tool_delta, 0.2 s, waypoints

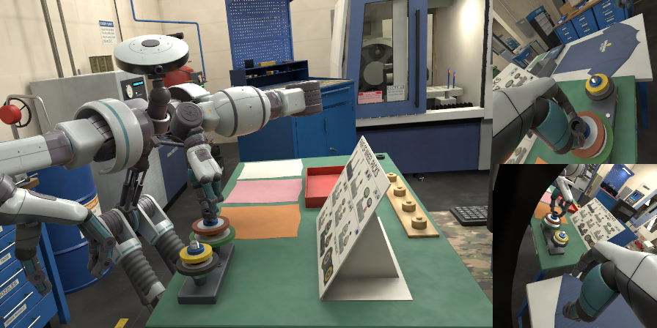R -328 320 581, 0 100 -1, 80 1 60, 58, tips 21 18 154, 30 97 155, 6 97 155. L -143 394 980, 0 100 0, -53 0 85, 18, tips 21 -30 153, 23 -82 155, 9 -56 79. Base. Camera 546, -3 28 96, 99 11 0

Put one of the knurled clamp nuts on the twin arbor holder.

R500500500500500500501t500500500i500500500m500500500 L500500502500500500485t501488498i502512497m500501501 B500500500
